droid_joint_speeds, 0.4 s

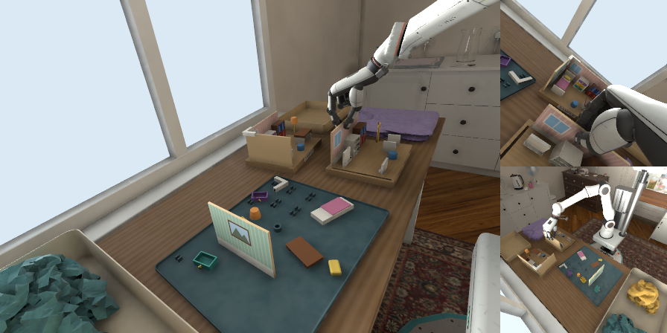R joints 42 12 103 30 45 -82, 584 -323 145, 7 -5 -100, 100 2 7, 1, tips 20 55 177, 33 77 178, 8 77 179, -15 61 79, -31 60 72. Torso joints 357. Base. Camera 267 529 486, 60 -65 -47, -78 -61 -14

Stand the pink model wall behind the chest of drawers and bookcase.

[0.00, 0.02, 0.03, 0.06, -0.05, -0.04, 1.00, 0.000, 0.000, 0.000, 0.000, 0.000, 0.000, 0.000, 0.000, 0.000, 0.000, 0.000, 0.000, 0.000, 0.000, 0.000, 0.000, 0.000, 0.000, 0.000]
